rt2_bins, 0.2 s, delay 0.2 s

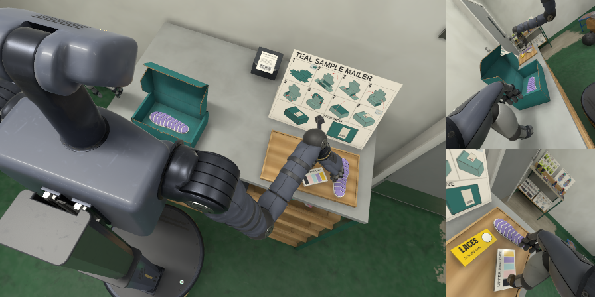R 422 -568 911, 0 1 -100, 10 -99 -1, 63, tips 15 8 124, 21 86 125, 4 86 125, -13 86 121, -27 88 109. L 398 271 960, 7 -27 -96, -23 93 -28, 60, tips 15 -9 125, 21 -84 125, 4 -84 125, -13 -85 121, -28 -87 109. Base. Camera -129 -268 1856, 46 7 -88, 32 -94 10

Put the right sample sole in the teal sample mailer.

0 140 93 121 129 127 122 87 128 128 128 128 128 128 128 128 128 128 128 128 128 128 128 128 128 128 128 128 128 95 128 128 128 128 128 128 128 128 128 128 128 128 128 128 128 128 128 128
